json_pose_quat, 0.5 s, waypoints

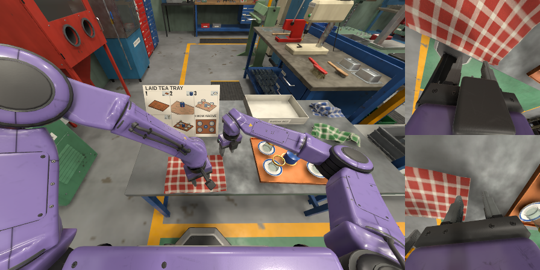R 495 -118 890, 0 0 -100, 36 -93 0, 45. L 349 7 893, -3 -10 -99, 36 -93 8, 46. Base. Head 0 50. Camera 127 0 1452, 64 0 -77, 0 -100 0
{"right": {"position": [0.495, -0.118, 0.890], "rotation": [0.001, 0.983, 0.184, 0.000], "gripper": 0.045}, "left": {"position": [0.349, 0.007, 0.893], "rotation": [0.044, 0.982, 0.181, -0.025], "gripper": 0.046}, "base": [0.000, 0.000, 0.000], "head": [0.002, 0.872]}

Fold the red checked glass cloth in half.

{"right": {"position": [0.510, -0.097, 0.864], "rotation": [0.002, 0.999, 0.035, -0.002]}, "left": {"position": [0.352, -0.083, 0.862], "rotation": [-0.001, 0.999, 0.034, 0.000]}}
